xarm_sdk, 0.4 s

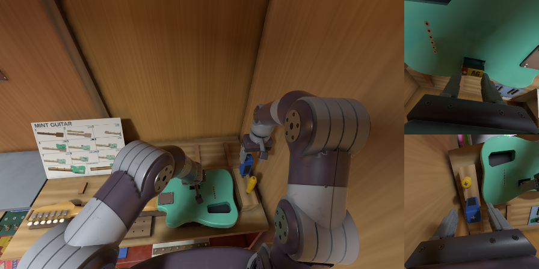R 431 -250 254, 1 0 -100, 0 100 0, 66. L 446 -17 109, 42 -2 -91, 1 100 -2, 45. Base. Camera 24 -10 806, 71 -7 -70, -10 -99 0
right.set_servo_cartesian([430.6, -250.4, 254.1, 180.0, 0.8, 179.9])
right.set_gripper_position(598)
left.set_servo_cartesian([446.0, -16.7, 108.8, -178.6, 24.9, 179.9])
left.set_gripper_position(409)
base.move(0.0, 0.0, 0.0)

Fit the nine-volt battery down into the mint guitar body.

right.set_servo_cartesian([430.7, -250.4, 254.1, 180.0, 0.8, 179.9])
left.set_servo_cartesian([440.0, -15.3, 95.3, -178.2, 24.3, 180.1])
left.set_gripper_position(325)
base.move(0.0, -0.2, 0.0)
